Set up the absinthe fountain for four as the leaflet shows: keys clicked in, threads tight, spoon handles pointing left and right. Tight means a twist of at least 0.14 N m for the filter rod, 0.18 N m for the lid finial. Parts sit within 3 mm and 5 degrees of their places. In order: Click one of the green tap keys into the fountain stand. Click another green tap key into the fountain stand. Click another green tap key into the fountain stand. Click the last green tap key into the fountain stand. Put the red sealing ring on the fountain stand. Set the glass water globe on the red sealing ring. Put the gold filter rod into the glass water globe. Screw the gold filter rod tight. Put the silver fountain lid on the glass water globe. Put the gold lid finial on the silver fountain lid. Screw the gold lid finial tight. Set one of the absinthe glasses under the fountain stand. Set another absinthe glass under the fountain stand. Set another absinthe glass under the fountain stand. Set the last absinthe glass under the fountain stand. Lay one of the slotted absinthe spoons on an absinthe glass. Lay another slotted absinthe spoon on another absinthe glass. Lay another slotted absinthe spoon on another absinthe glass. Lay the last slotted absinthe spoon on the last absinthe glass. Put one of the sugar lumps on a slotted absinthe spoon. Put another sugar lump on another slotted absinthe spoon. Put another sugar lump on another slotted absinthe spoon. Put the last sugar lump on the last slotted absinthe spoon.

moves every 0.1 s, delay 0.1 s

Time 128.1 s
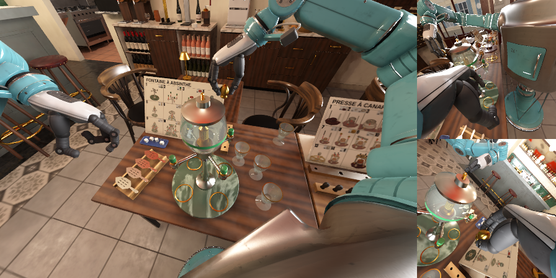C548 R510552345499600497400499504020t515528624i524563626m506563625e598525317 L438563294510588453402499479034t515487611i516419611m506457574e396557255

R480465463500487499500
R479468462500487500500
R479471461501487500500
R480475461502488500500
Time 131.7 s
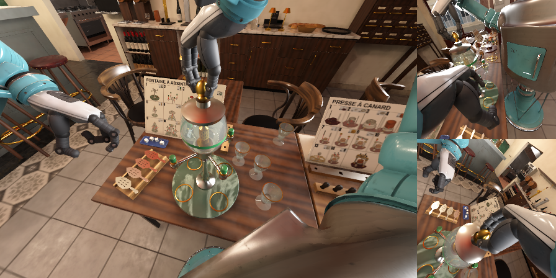C548 R497537316501600499437501578019t514529624i524563625m507563626e582496311 L438563294510588453402499479034t515487611i516419611m506457574e397557255

R500500500501554500500
R500500500500553500500
R500500500500553500500e455478482
R500500500501553500500
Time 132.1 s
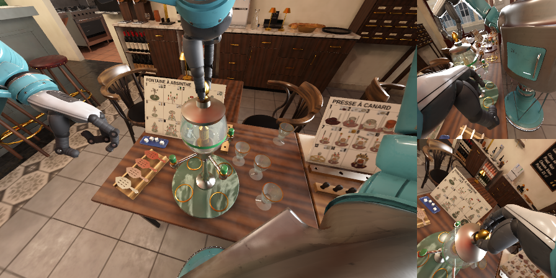C548 R497537316500600499520501598020t515528624i524563625m507563626e563484306 L438563294510588453402499479034t515487611i516419611m506457574e397557255

R500500500501553499500e460489485
R500500501501553499500
R500500500501552500500
R500500500501550500500
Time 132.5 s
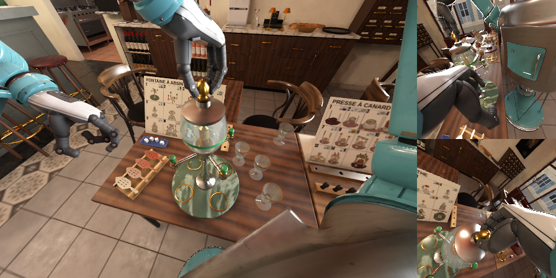C548 R497537316501600499584500554020t514528624i523563625m507563626e546479300 L438563294510588453402499479034t515487611i516419611m506457574e397557255

R500500500500548500500t503516496i499492498m499491497e479500494
R500500500500532500500t501507498i500497499m500496498e486497490
Rt500499500i500501500m500501500
Rt500499500
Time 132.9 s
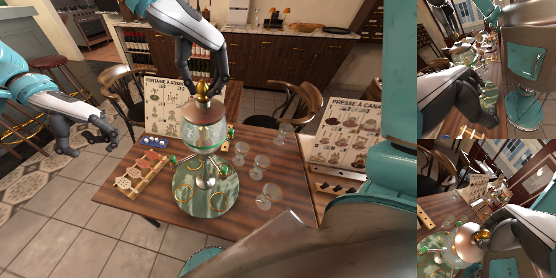C548 R497537316500600500600500493020t515528624i524564625m507563626e538479297 L438563294510588453402499479034t515487611i516419611m506457574e397557255

Rt500498500i499502500m500502500
Rt500498500i500502500m500502500
R500500500500499500500t500496500i500504500m500505500
Ri500504500m500506499
